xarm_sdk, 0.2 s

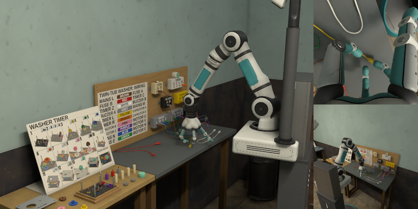R 475 -94 24, -1 -7 -100, 4 100 -7, 39, tips 0 -27 132, 108 -35 133, 16 22 132, -16 22 132, -112 -36 130. Base. Camera -256 1889 721, 42 -88 -22, -90 -43 0
arm.set_servo_cartesian([474.9, -93.8, 23.6, -175.7, -0.2, 177.4])
arm.set_gripper_position(210)
arm.move_thumb(0.0, -27.4, 132.3)
arm.move_index(108.3, -35.0, 133.4)
arm.move_middle(16.2, 22.3, 132.4)
arm.move_ring(-16.4, 22.1, 132.2)
arm.move_little(-111.8, -36.5, 130.1)
base.move(0.0, 0.0, 0.0)

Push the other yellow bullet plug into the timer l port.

arm.set_servo_cartesian([474.6, -92.9, 6.8, -175.9, 0.2, 177.7])
arm.set_gripper_position(211)
arm.move_index(112.2, -36.2, 129.4)
arm.move_middle(16.2, 22.1, 132.4)
arm.move_ring(-16.0, 22.0, 132.1)
arm.move_little(-112.6, -37.1, 129.4)
